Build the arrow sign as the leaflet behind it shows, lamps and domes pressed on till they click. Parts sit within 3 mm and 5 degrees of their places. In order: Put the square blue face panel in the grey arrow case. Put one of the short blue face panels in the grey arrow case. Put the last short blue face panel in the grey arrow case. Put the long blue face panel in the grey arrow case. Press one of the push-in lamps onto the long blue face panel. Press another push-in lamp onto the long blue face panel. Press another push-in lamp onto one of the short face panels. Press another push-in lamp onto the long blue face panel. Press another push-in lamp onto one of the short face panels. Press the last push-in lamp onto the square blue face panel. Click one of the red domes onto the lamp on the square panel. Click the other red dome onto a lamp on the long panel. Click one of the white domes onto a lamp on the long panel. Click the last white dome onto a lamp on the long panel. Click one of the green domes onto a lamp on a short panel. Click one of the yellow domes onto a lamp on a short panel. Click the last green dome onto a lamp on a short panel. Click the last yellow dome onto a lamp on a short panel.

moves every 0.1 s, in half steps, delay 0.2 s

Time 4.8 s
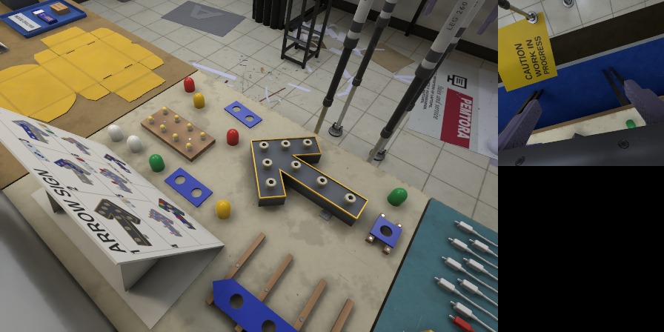C553 R620569410500600500573500431110e701531444

hold
B503500500
B512500502
B523501503
B534501504
B544501506
B553501507
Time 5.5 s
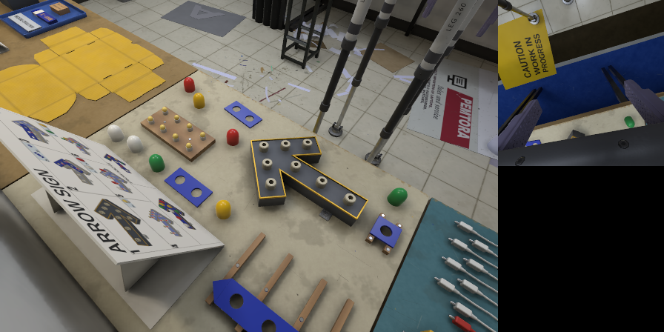C553 R615569403500600499573500432110e696531438

B559502508
B563502508
B565502508
B564502508
B562502508
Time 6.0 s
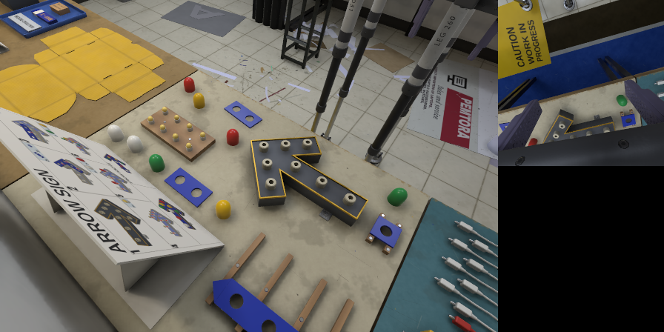C553 R595569374500600500575500434110e677531414

B558501508
B552501507
B544501506
B535501505
B524501503
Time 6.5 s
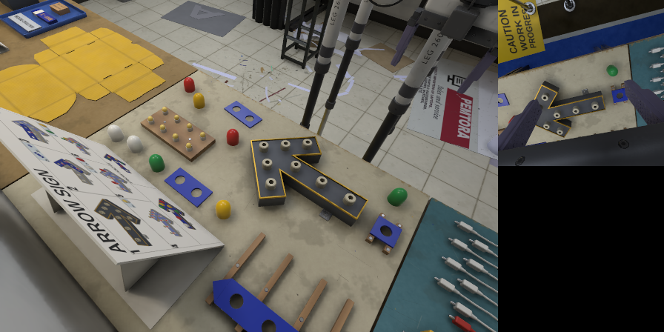C553 R580569351500600500577500436110e660531392

B512500502
hold
hold
hold
hold
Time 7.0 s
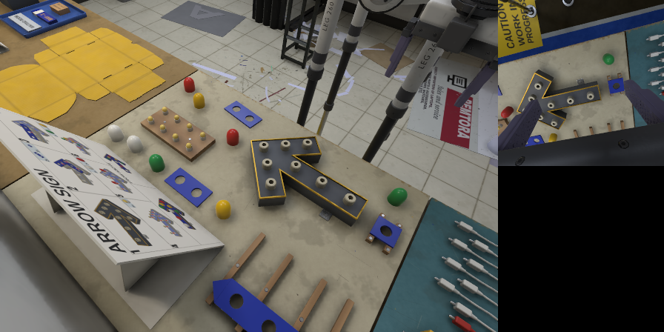C553 R578569348500600499578500437110e656531387

hold
hold
R499516487500492500460
R499534475500480500460
R500542468500472500460
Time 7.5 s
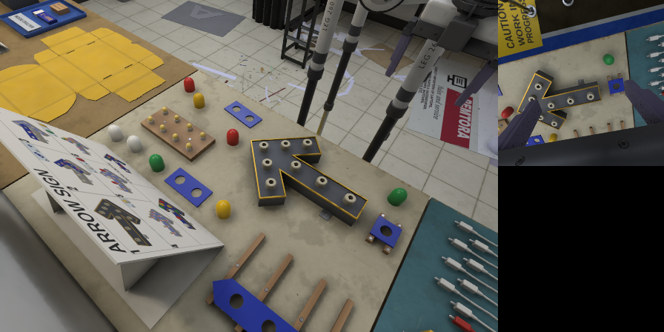C553 R578570346500600499579500439110e656531387

R500542466500466500500
R500542466500464500468
R500542466500464500500
R500542466498464501500
R498542467498464501500
